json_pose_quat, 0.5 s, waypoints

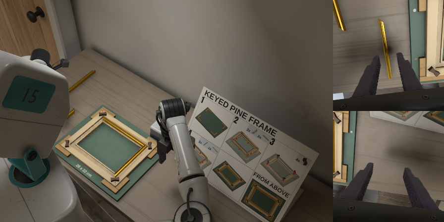R 450 -80 1020, 0 0 -100, 32 -95 0, 64. L 260 417 926, 0 -1 -100, 32 -95 1, 36. Base. Camera 52 -653 2071, 36 55 -75, 83 -56 -1
{"right": {"position": [0.450, -0.080, 1.020], "rotation": [0.001, -0.987, -0.161, 0.001], "gripper": 0.064}, "left": {"position": [0.260, 0.417, 0.926], "rotation": [0.005, 0.987, 0.162, -0.001], "gripper": 0.036}, "base": [0.000, 0.000, 0.000]}

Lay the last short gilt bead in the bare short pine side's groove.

{"right": {"position": [0.450, -0.080, 1.019]}, "left": {"position": [0.259, 0.423, 0.870], "rotation": [0.000, 0.987, 0.162, -0.002]}}
